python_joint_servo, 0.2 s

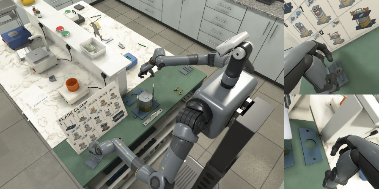R joints 43 38 -52 91 52 -60 9, 620 -79 1046, -7 -9 -99, 72 68 -11, 23, tips 17 18 113, 26 71 107, 6 44 74, -13 41 66. L joints -20 51 -3 100 34 -40 25, 444 510 945, 0 0 -100, -98 -21 0, 17, tips 17 -23 107, 26 -70 109, 6 -43 75, -13 -40 67. Torso joints 868. Base. Camera -144 700 2180, 46 -44 -78, -69 -72 0
right.servo_j([0.757, 0.666, -0.903, 1.592, 0.906, -1.049, 0.154])
right.gripper.move(0.023)
right.move_thumb(0.017, 0.018, 0.113)
right.move_index(0.026, 0.071, 0.107)
right.move_middle(0.006, 0.044, 0.074)
right.move_ring(-0.013, 0.041, 0.066)
left.servo_j([-0.355, 0.892, -0.054, 1.743, 0.594, -0.693, 0.430])
left.gripper.move(0.017)
left.move_thumb(0.017, -0.023, 0.107)
left.move_index(0.026, -0.070, 0.109)
left.move_middle(0.006, -0.043, 0.075)
left.move_ring(-0.013, -0.040, 0.067)
torso.move(0.868)
base.move(0.000, 0.000, 0.000)

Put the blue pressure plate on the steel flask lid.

right.servo_j([0.803, 0.585, -0.956, 1.438, 1.005, -1.002, -0.062])
right.gripper.move(0.020)
right.move_thumb(0.018, 0.019, 0.108)
right.move_index(0.027, 0.072, 0.108)
left.servo_j([-0.355, 0.890, -0.053, 1.742, 0.590, -0.692, 0.431])
left.move_index(0.026, -0.069, 0.109)
left.move_middle(0.006, -0.044, 0.075)
left.move_ring(-0.013, -0.040, 0.066)
